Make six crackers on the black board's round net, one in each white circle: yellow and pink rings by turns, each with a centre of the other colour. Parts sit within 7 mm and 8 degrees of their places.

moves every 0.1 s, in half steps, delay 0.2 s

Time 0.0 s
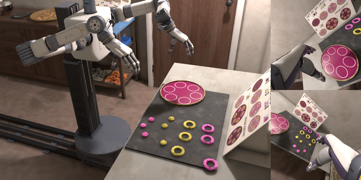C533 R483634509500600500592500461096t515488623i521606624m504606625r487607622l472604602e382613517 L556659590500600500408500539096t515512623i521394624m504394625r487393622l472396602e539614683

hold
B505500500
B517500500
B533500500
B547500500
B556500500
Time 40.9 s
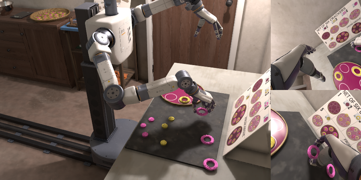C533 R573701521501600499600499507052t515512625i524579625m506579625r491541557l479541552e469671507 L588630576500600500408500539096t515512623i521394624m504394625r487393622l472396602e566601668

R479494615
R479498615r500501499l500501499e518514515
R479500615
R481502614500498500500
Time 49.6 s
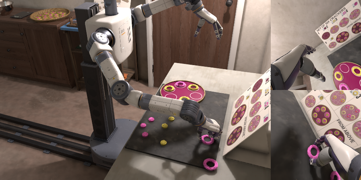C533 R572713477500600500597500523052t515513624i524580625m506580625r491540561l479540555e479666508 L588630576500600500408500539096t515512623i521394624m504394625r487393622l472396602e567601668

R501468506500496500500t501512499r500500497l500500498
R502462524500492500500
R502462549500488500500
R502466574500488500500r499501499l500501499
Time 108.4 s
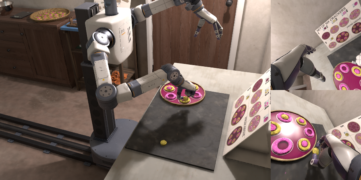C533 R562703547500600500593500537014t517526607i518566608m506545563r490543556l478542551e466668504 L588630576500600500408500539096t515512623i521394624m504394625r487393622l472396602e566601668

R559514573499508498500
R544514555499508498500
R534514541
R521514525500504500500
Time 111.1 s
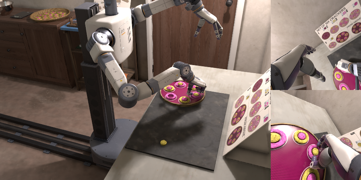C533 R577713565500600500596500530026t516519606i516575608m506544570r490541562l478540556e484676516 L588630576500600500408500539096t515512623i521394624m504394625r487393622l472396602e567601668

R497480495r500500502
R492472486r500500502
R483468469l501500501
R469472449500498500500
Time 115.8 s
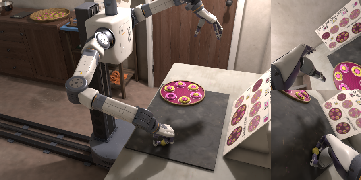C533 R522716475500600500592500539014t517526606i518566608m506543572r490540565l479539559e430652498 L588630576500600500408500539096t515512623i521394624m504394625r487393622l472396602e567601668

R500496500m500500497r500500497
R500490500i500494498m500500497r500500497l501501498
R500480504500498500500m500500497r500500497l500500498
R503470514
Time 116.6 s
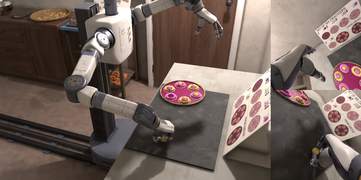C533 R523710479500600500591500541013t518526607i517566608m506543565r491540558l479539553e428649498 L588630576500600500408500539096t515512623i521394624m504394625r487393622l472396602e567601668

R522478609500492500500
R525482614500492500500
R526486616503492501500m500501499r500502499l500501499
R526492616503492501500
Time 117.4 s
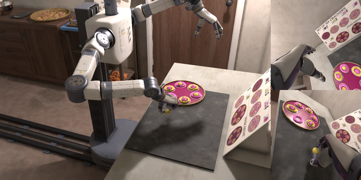C533 R533703525500600500586500551014t518526607i517566608m506545562r490543556l478541551e433653498 L588630576500600500408500539096t515512623i521394624m504394625r487393622l472396602e566601668

R525504614500492500500e559546508
R525508614500494500500e567550513
R522512609500494500500e566550516
R520514594500492500500
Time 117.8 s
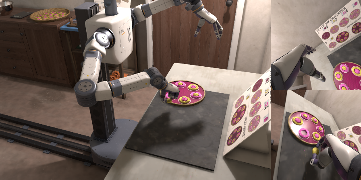C533 R537704548500600500583500556014t518526607i517566608m506545562r490543556l478541551e444661499 L588630576500600500408500539096t515512623i521394624m504394625r487393622l472396602e567601668

R515512572502492499500
R511514553502494499500
R507512533
R503508519500498500500
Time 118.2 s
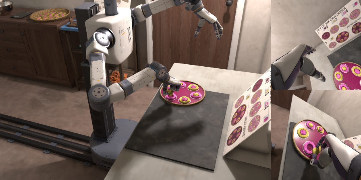C533 R541706563500600501580500560014t518526607i517566608m506545562r490543556l478541551e454668502 L588630576500600500408500539096t515512623i521394624m504394625r487393622l472396602e566601668

R502504508
hold
hold
hold
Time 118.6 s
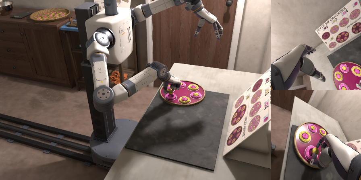C533 R541707566500600500580500560014t518526607i517566608m506545562r490543556l478541551e456670503 L588630576500600500408500539096t515512623i521394624m504394625r487393622l472396602e566601668

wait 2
R500510500
R500522500
R498526501
R501522502
R500516500
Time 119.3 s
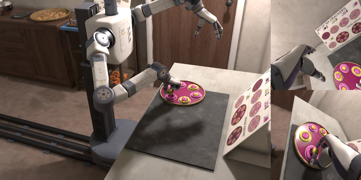C533 R541711566500600501580500560014t518526607i517566608m506545562r490543556l478541551e456671504 L588630576500600500408500539096t515512623i521394624m504394625r487393622l472396602e567601668

R500510500t499503499i501496498
Rt500501499i501498499
R500500500t500499500i500501500
Rt500496500i499503500
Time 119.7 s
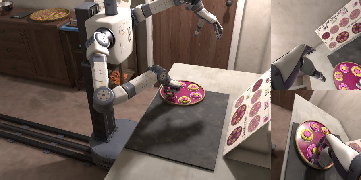C533 R541713566500600501580500560014t517526607i517566608m506545562r490543556l478541551e455672504 L588630576500600500408500539096t515512623i521394624m504394625r487393622l472396602e567601668

Rt500494500i499506500
Rt499493500i499508500m500499505r500498504l500500503
Rt499496500m500498507l500499503
Rm500499508r500498507l501498506
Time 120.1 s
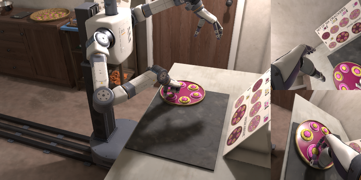C533 R541713566500600501580500560023t517520607i517572608m506545563r490543557l478541551e455672504 L588630576500600500408500539096t515512623i521394624m504394625r487393622l472396602e567601668

R500496500i500501499m500500506r500500504l500499504
R500490500m500500505r500500504l500500503
R500480500t499493507i499510510l500500502
R499470498t499488514i499519518r500500502
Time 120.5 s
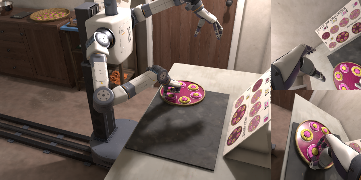C533 R541712566500600501580500560026t517519607i516575607m506543573r490541563l478540557e455672504 L588630576500600500408500539096t515512623i521394624m504394625r487393622l472396602e567601668

R497456490t499483516l501500501
R494442481t502488510r500499501l501500501
R487432464t500494503r500499501
R480430447t499498500
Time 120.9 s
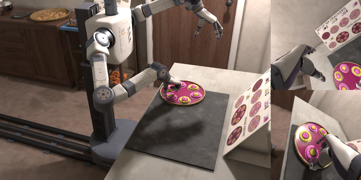C533 R541705565500600501580500560051t516503623i515594625m506543574r490541565l479539558e455668502 L588630576500600500408500539096t515512623i521394624m504394625r487393622l472396602e567601668

R476430431
R473436423t499499500
R472446422
R473458430
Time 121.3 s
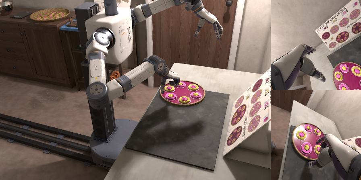C533 R537692554500600500580499560054t515500624i515594625m506543574r490540566l479539559e447658498 L588630576500600500408500539096t515512623i521394624m504394625r487393622l472396602e567601668

R478472444
R485482456498500501500
R491492471
R495496482
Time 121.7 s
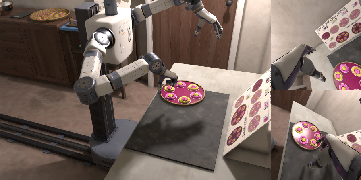C533 R532683540500600500580499560054t515499624i515594625m506543574r490540566l479539559e438651497 L588630576500600500408500539096t515512623i521394624m504394625r487393622l472396602e567601668

R498500492
hold
hold
hold
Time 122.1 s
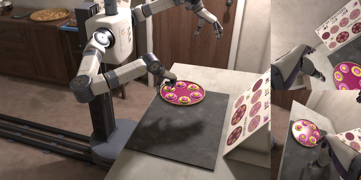C533 R531683537500600500580500560054t515499624i515594625m506543574r490540566l479539559e437650496 L588630576500600500408500539096t515512623i521394624m504394625r487393622l472396602e567601668

hold
hold
hold
hold
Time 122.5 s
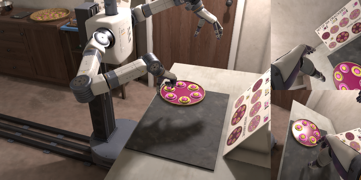C533 R531683537500600500580500560054t515499624i515594625m506543574r490540566l479539559e437650497 L588630576500600500408500539096t515512623i521394624m504394625r487393622l472396602e567601668

hold
hold
hold
hold
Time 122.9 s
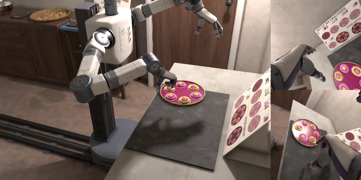C533 R531683537500600500580500560054t515499624i515594625m506543574r490540566l479539559e437650497 L588630576500600500408500539096t515512623i521394624m504394625r487393622l472396602e567601668

done
